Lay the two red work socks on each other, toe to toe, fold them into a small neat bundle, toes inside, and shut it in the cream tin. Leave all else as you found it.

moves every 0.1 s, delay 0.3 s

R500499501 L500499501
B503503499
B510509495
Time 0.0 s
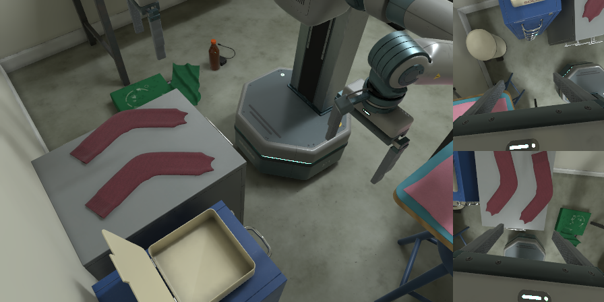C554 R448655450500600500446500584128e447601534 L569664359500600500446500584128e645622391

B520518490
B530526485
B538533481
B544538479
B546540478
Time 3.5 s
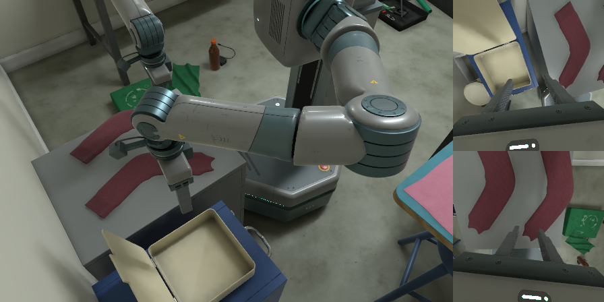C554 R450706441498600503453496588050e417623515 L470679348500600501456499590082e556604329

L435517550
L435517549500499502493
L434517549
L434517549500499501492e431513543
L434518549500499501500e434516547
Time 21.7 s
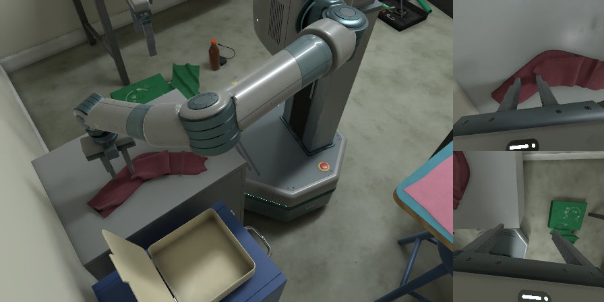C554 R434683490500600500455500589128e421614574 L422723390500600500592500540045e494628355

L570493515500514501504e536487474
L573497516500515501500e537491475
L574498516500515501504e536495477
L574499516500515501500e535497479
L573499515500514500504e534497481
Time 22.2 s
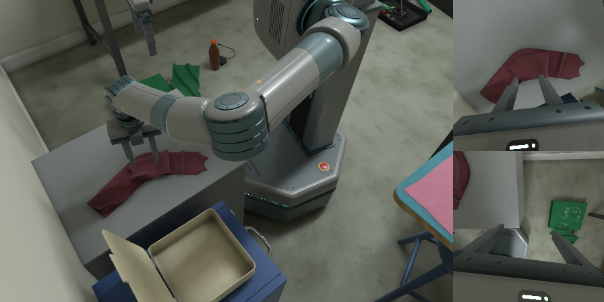C554 R434683490500600500455500589128e421614574 L443715394498600499597502526053e506619346

L570499515500514500500
L563499514500512500500
L550499511500510500500
L535500507500507500500
L520500504
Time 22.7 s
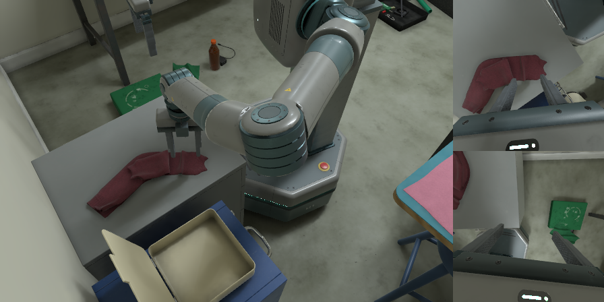C554 R434683490500600500455500589128e421614574 L472714400495600499600505506061e521617337

hold
hold
L502499501
hold
hold
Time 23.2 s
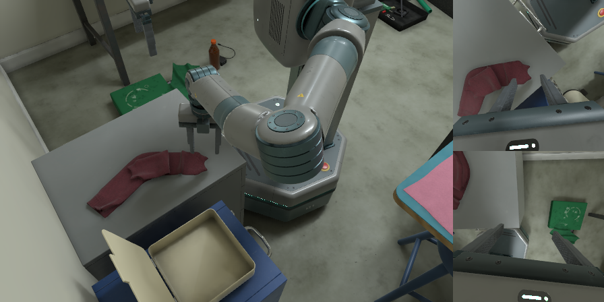C554 R434683490500600500455500589128e421614574 L483714402495600500600505498061e527618334

L498515501
L496530500
L496539500e486523503
L496538500500500500500e488522502
L498533501e490520502
L498528500500500500485e492519502
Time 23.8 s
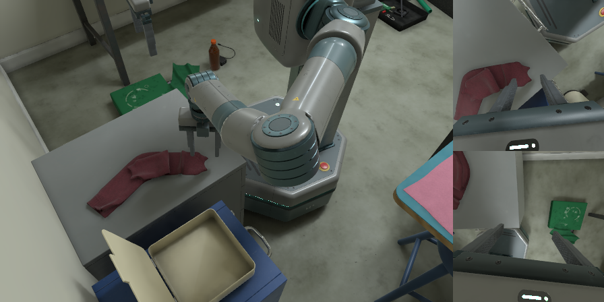C554 R434683490500600500455500589128e421614574 L483720402495600500600505498061e526621334

L496518501e494513501
L493509500500500500471
L491503501
L490500501500500500490
L489500500500500500490
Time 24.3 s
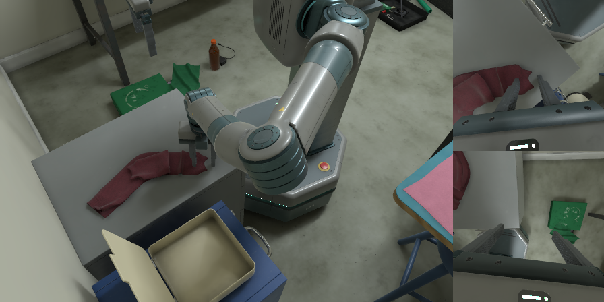C554 R434683490500600500455500589128e421614574 L481732402496600500600504498033e522629335

L489500500500500500490
L489500500500500500490
L489500500500500500495
L492500500500500500495
hold
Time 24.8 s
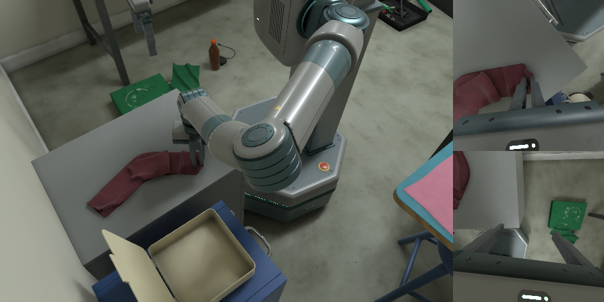C554 R434683490500600500455500589128e421614574 L476732402496600500600504497011e519629336

hold
hold
hold
L492490500500497500500
L483480501500494500500
L474468501500491500500
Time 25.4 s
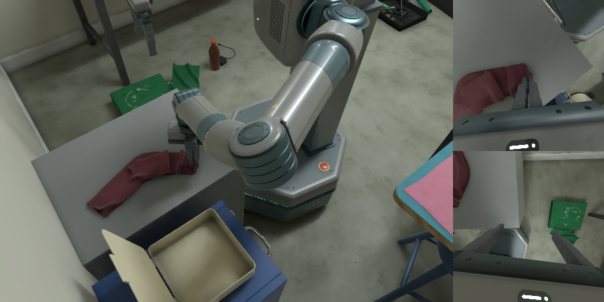C554 R434683490500600500455500589128e421614574 L474732402496600500600504497004e518629337

L469461501500489499500
L467458501500488499500
L465458501500487499500e485475513
L462465499500487499500e483478515
L459474496500487499500
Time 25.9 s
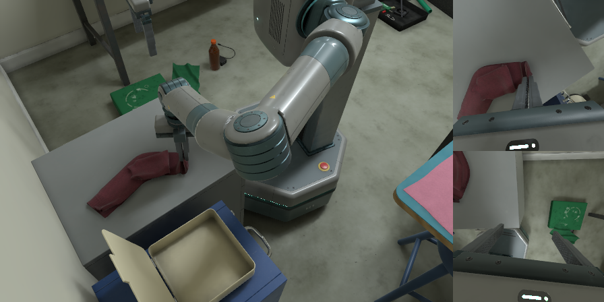C554 R434683490500600500455500589128e421614574 L465722402497600500600503508004e515624339

L459491492500488499500
L461507489500490500500
L465520486500491500500
L467526486500492500500
L468529485500492500500
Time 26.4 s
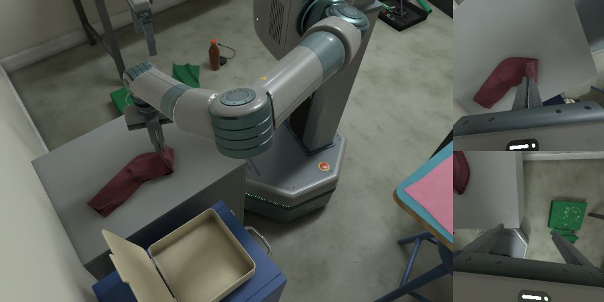C554 R434683490500600500455500589128e421614574 L447712401499600499596501527004e507617346

L469529486500493500500e482521512
L473526487500494500500
L478520489500495501520
L486513493
L493506497500498501500
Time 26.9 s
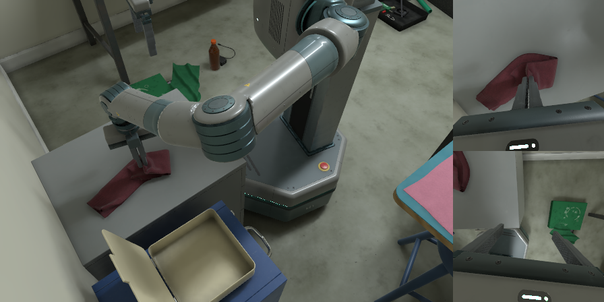C554 R434683490500600500455500589128e421614574 L435723395500600500593500536004e501625349

hold
L500499500
hold
hold
hold
L499499499
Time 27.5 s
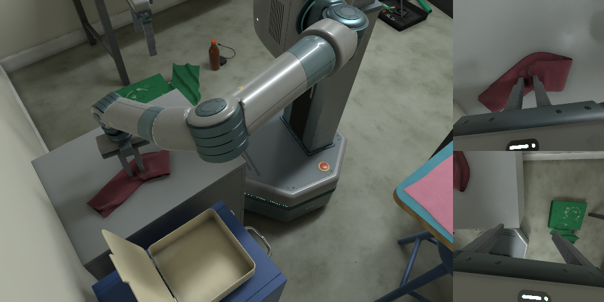C554 R434683490500600500455500589128e421614574 L430727393500600500592500540024e498629352

L490500496
L481499492500500500504
L474495489
L473489487500500500506
L478475487e492491509
L482464486500498500512
L482464474500487500500
